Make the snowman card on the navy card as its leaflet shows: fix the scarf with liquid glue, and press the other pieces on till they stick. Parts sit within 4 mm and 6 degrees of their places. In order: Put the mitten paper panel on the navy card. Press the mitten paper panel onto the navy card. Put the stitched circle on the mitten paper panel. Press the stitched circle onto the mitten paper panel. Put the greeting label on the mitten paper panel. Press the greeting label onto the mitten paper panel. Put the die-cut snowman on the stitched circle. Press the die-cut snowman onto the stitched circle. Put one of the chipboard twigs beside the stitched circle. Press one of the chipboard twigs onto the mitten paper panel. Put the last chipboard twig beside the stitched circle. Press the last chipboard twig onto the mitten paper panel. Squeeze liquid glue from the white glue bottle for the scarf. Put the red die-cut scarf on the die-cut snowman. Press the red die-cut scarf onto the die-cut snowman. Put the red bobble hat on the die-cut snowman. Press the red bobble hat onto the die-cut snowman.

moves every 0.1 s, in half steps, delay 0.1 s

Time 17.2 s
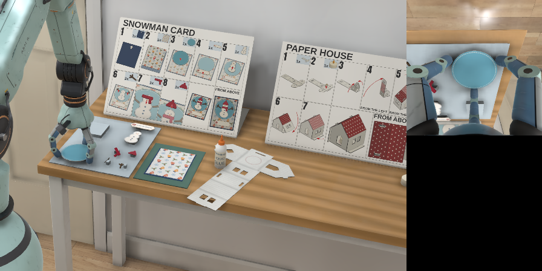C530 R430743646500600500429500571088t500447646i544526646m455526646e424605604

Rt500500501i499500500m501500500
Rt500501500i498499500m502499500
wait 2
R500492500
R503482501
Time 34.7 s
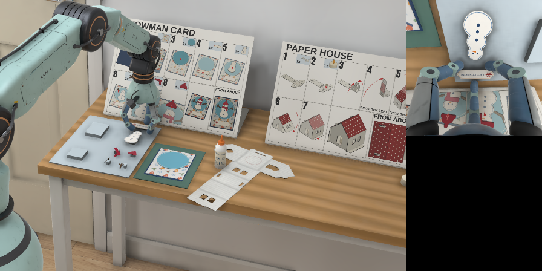C530 R472743685500600500432500573046t500469647i527516646m474516646e441640615

hold
Rt500506500i496497500m504497500
Rt500502500i498499500m502499500
Rt500502499i497498499m503498499
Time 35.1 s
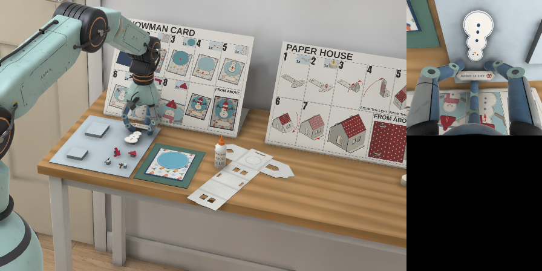C530 R472744685500600500432500573042t500471647i525515646m475514646e441640615

Rt500502499i497498499m503498499
hold
Rt500503501i498499501m502499501
Rt500503501i498499501m502499501
Rt500503501i497498501m503499501
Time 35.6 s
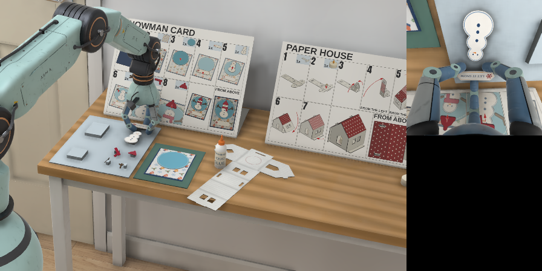C530 R472744685500600500432500573035t500474646i522513646m478513646e441640615

Rt500501500i499499500m501499500
Rt500502499i498499499m502498499
Rt500503499i497498499m504498499
hold
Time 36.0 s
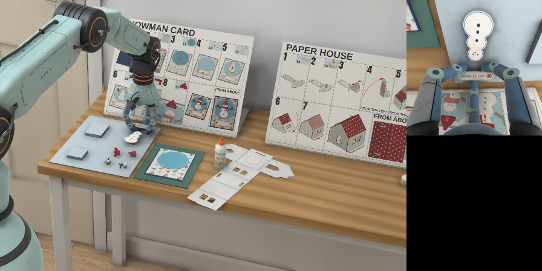C530 R472744685500600500432500573032t500476647i521512647m479512647e441640615

hold
Rm503498499
Rt500501500i499500500
hold
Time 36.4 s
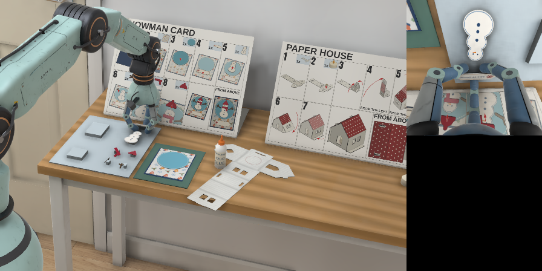C530 R472744685500600500432500573027t500479646i518510646m480511647e441640615

Rt500498500i502501500m500500499
Rt500493501i506504501m496502500
Rt500490501i509505501m493504500
Rm493504500
